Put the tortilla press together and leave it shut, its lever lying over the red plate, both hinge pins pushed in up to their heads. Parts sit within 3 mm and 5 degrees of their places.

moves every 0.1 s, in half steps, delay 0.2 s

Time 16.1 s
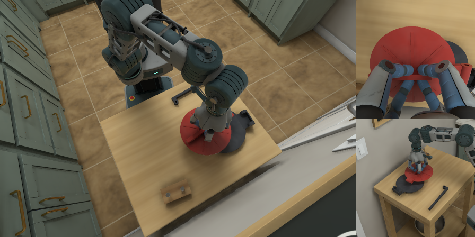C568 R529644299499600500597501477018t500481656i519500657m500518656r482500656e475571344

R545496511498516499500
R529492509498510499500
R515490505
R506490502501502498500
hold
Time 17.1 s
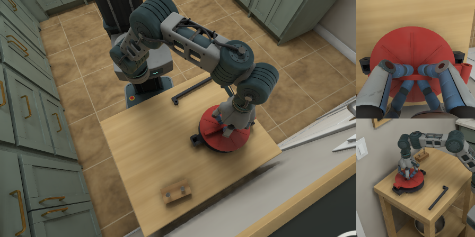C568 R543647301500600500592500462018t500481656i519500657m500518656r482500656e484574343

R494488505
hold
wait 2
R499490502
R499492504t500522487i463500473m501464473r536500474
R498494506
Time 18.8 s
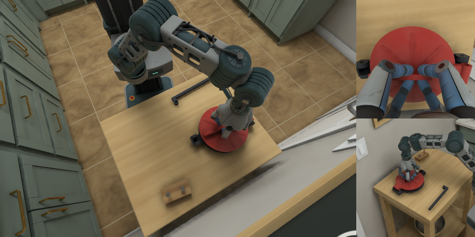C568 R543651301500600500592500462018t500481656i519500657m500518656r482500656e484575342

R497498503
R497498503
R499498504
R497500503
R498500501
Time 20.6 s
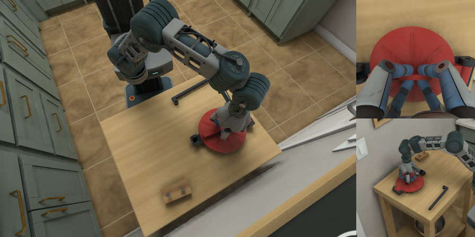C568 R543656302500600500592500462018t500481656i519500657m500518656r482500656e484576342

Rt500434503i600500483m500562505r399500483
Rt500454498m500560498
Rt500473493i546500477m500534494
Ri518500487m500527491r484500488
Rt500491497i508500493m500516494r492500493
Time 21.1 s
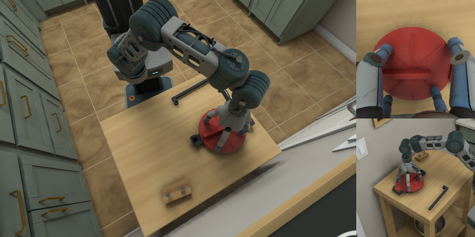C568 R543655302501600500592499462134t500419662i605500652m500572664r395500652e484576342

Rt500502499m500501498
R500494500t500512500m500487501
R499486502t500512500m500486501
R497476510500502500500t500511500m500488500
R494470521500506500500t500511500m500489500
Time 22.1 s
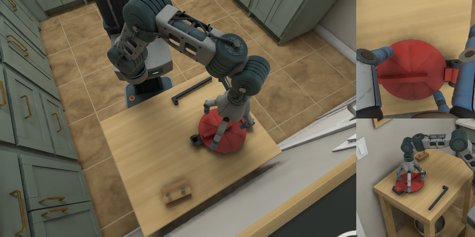C568 R541648310500600500589500454120t500431658i624500638m500570658r376500638e480571347

R476504601502530501500t500512500m500488500
R476510601502530501500t500512500m500488500
R476512599502530501500t500512500m500488500
R477516597502528501500t500512500m500488500
R478518596502528501500t500513500m500487500
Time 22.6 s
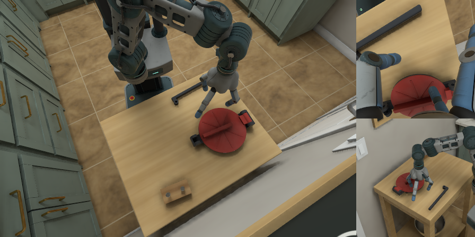C568 R535648335501600499574499433085t500450658i624500638m500553658r376500638e469563360

R479518584502524501500t500511500m500487500
R484518568502520501500t500506500m500493500
R488518547502514501500t500503500m500494500
R493514531502508501500t500503499m500496499
R497506516502504501500t500507498i498500502m500491497r503500503
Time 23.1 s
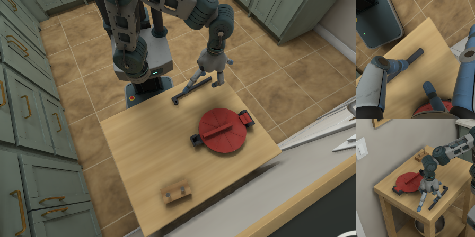C568 R530652358500600499556499417049t500467658i624500638m500536658r376500638e463561366

Rt500500499i500500499m500498500r499500500
Rt500498501
R499500498t500497501i501500499
hold
hold
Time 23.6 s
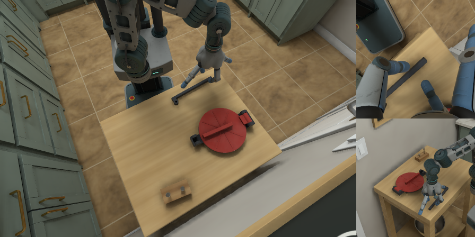C568 R529654362500600500552500415041t500470657i624500639m500530657r376500639e463561367

hold
R502500499
hold
hold
hold
R500510500t500505500m500495500
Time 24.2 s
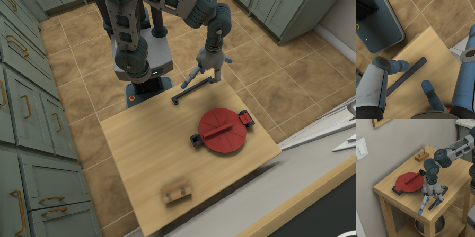C568 R529654362500600500552500415043t500469657i624500638m500531658r376500638e463561367

R500520500
R498526499t500505500m500495500
R500526500t500505500m500495500
R500524500t500505500m500495500
R500520500t500505500m500495500
R500514500t500505500m500495500
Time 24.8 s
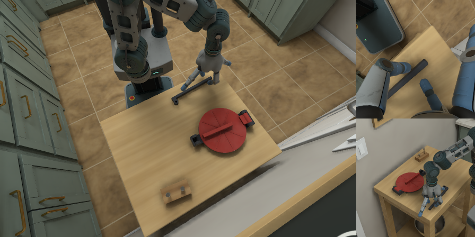C568 R529659362500600500552500415031t500475657i624500638m500525658r376500638e465561367

R500510500t500505500m500495500
R500506500t500505500m500495500
R500504500t500505500m500495500
Rt500503500m500495500
R500504500t500499500m500495500
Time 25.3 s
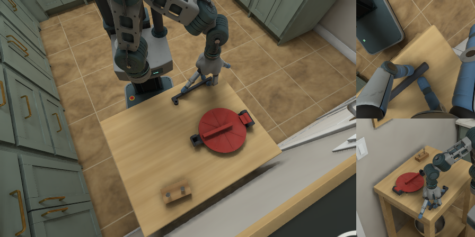C568 R529663362500600500552500415016t500483658i624500638m500518658r376500638e467561367

Rt500504498m500494497
Rt500512494i496500503m500484491r503500502
Rt500520489i493500506m500475484r506500505
Rt500520488m500473481r507500506
Ri493500505m500473481r507500505
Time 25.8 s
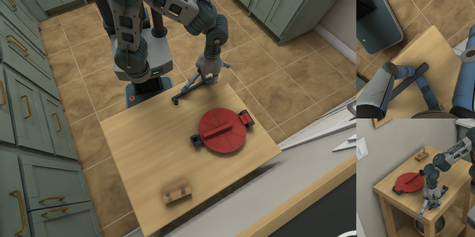C568 R529663362500600500552500415009t500485657i623500639m500514657r377500639e467561367

Ri493500505r507500505
Ri493500505m500473482r507500505
Ri493500505r507500505
Ri493500505r507500505
R498498499i493500504r507500505
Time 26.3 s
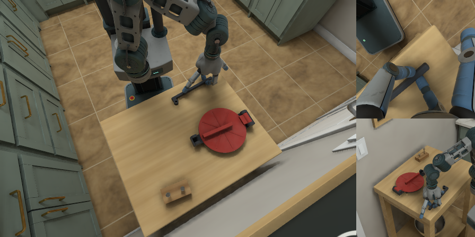C568 R529663362500600500552500415008t500487657i613500647m500513657r384500644e467561367

R498490499i493500504
R497474497i494500503r507500505
R493456496i494500503r507500505
R488440492i495500502r507500505
R481426488r507500504
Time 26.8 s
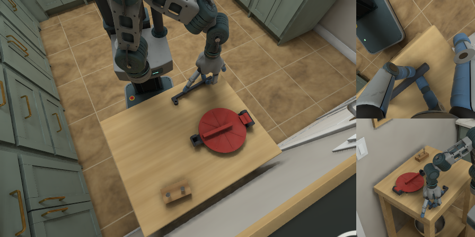C568 R529661362499600500552500415008t500487657i602500653m500513657r389500648e466561367

R474418484
R466414479
R458416473r504500502
R451422469r505500502
R447430467
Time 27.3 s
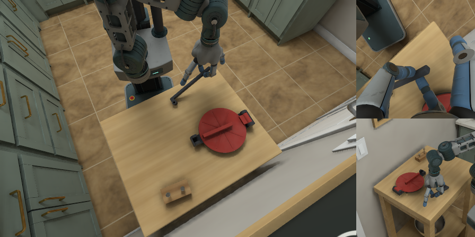C568 R523642358501600500552500415008t500487657i597500656m500513657r398500653e453560367

R449434468
R454438472
R463442476
R475450484e487500496
R488458492e496498493
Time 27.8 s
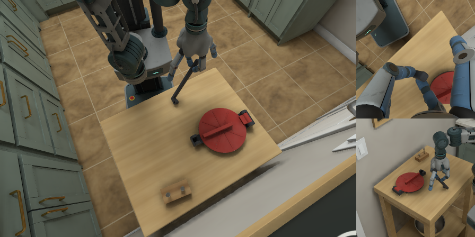C568 R510624350501600500552500415008t500487657i597500656m500513657r403500656e440560368

R495466496
R498476499
R500486500
hold
hold
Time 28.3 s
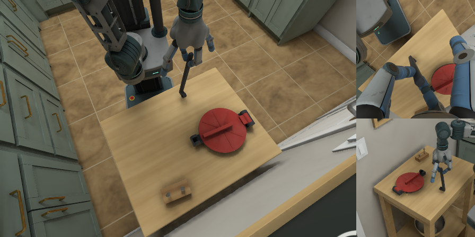C568 R507614348500600500552500415008t500487657i597500656m500513657r403500656e438560368

hold
R500496494500494500500t500523485m500465474
R498494485500490500500t500525484m500463472
R498492472502482501500m500463471
R497488461502474501500
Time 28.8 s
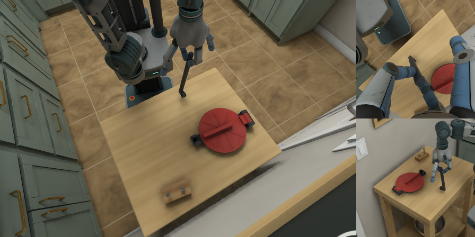C568 R507613348500600500554500416007t500487656i597500656m500513657r403500656e439560368

R497486449504466501500
R496486436504458501500
R495486425504450501500
R493484419504446501500
R492484416504446501500
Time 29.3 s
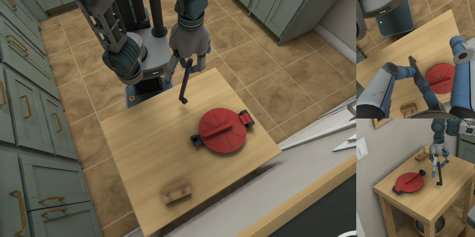C568 R506610336499600503574503432007t500487656i597500656m500513657r403500656e443560365

R494484415504444499500
R494486417504444499500
R494488417504446499500
R494490417505446497500
R496494417505446497500
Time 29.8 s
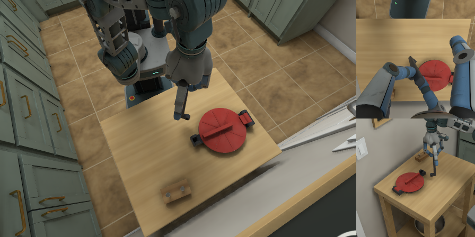C568 R504606315497600508597505477007t500487656i597500656m500513657r403500656e454562355

R495500425503450497500
R495504434503456497500
R495506446503462497500
R498508458502470499500
R500508473500480500500e518512482
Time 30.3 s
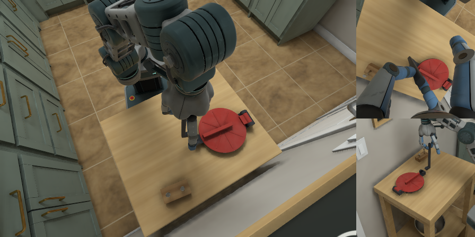C568 R502605294496599511597502523007t500487656i597500656m500513657r403500656e464570339

R499506483500490500500e512504493
R500502494500496500500
hold
hold
hold
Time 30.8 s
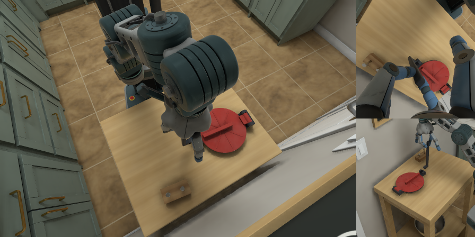C568 R502608287495599512592500539007t500487656i597500656m500513657r403500656e468574333

hold
Rt500523486i496500501m500463470r503500501
Ri492500503r507500503
Ri483500506r517500506
Ri483500505r517500506
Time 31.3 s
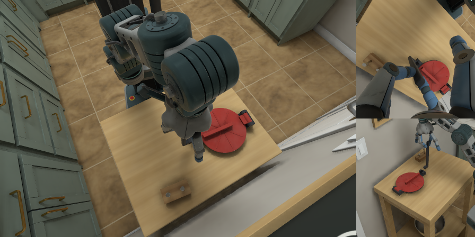C568 R502608287495599512592500539007t500487656i596500656m500513657r403500656e468573333

Ri483500505r517500505
Ri483500503m500463471r517500504
Ri483500503r517500503
Ri483500502r518500502
Ri483500501r518500501
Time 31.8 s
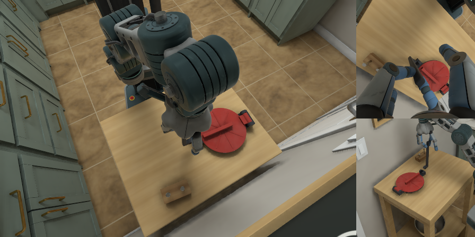C568 R502608287495599512592500538007t500487657i573500663m500513657r426500663e468573333

Ri483500500r518500500
hold
hold
Ri492500498r505500498
Ri483500497r517500497
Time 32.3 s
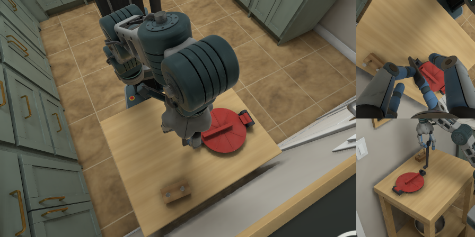C568 R502608287495599512592500538007t500487657i549500665m500513657r452500665e468573333

Ri483500497r517500497
Ri483500496r517500496
Ri484500495r516500495
Ri484500495r516500494
Ri486500495r515500494
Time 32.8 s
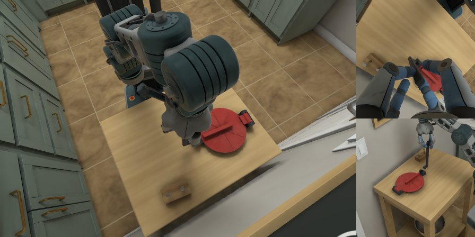C568 R502608287495599512592500538007t500487657i530500661m500513657r470500662e468573333

Ri487500495r513500495
hold
Rr511500495
Rr512500495
Rr511500495
